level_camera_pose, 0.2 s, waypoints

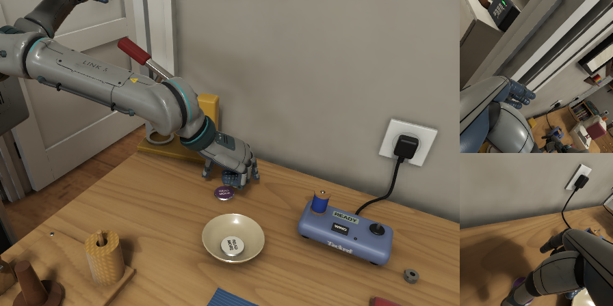R 20 441 547, -2 98 19, 100 0 8, 55, tips 31 3 126, 16 105 118, 6 40 93, -10 38 91, -23 38 84. L -292 130 778, 59 16 -79, -78 -14 -61, 93, tips 15 10 122, 21 -103 119, 4 -105 123, -13 -106 119, -28 -102 98. Camera 1236, 3 57 82, 100 -5 0
R505610387498598519600500508055t500500500i500500500m500500500r500500500l500500500 L427532445559516421422486439093t500500500i500500500m500500500r500500500l500500500

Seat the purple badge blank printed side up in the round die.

R505610387498598519600500508065t487487497i500499500m501497494r501495491l505495488
